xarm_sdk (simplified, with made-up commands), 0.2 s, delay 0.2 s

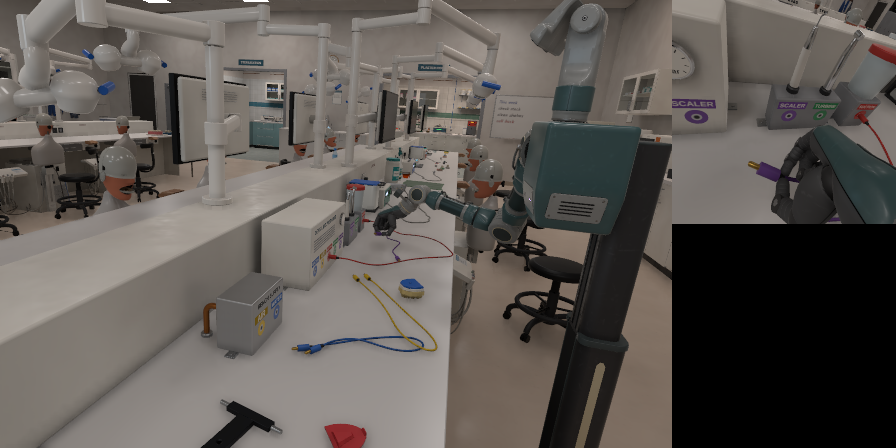R 516 -477 926, 19 29 -94, 84 -54 0, 0, tips 17 35 106, 19 53 108, 7 44 66, -9 41 59, -21 41 53. Base. Camera 275 1011 1385, 26 -93 -27, -96 -29 6
arm.set_servo_cartesian([516.4, -477.2, 925.9, -179.8, -20.4, 57.1])
arm.set_gripper_position(0)
arm.move_thumb(17.3, 35.3, 106.3)
arm.move_index(18.9, 52.7, 108.2)
arm.move_middle(6.8, 44.4, 66.2)
arm.move_ring(-9.5, 40.9, 59.3)
arm.move_little(-21.3, 40.6, 53.4)
base.move(0.0, 0.0, 0.0)

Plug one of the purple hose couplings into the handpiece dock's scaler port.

arm.set_servo_cartesian([531.9, -499.3, 950.6, -180.0, -24.5, 34.2])
arm.move_thumb(17.8, 39.1, 104.5)
arm.move_index(19.5, 49.4, 106.4)
arm.move_ring(-9.5, 41.0, 59.1)
arm.move_little(-20.9, 40.8, 53.2)
